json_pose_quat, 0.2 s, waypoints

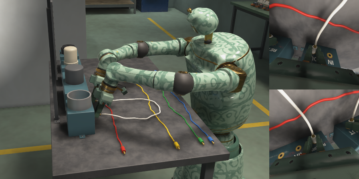R 716 37 48, 38 22 -90, 1 97 24, 14. L 715 175 48, 39 -3 -92, 0 100 -3, 14. Base. Camera 874 1456 754, -23 -88 -41, -97 23 3
{"right": {"position": [0.716, 0.037, 0.048], "rotation": [0.190, 0.027, 0.974, 0.117], "gripper": 0.014}, "left": {"position": [0.715, 0.175, 0.048], "rotation": [0.197, -0.005, 0.980, -0.017], "gripper": 0.014}, "base": [0.000, 0.000, 0.000]}

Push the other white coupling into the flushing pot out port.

{"right": {"position": [0.727, 0.038, 0.048], "rotation": [0.207, 0.025, 0.971, 0.120], "gripper": 0.001}, "left": {"position": [0.726, 0.174, 0.048], "rotation": [0.212, -0.003, 0.977, -0.018], "gripper": 0.000}}
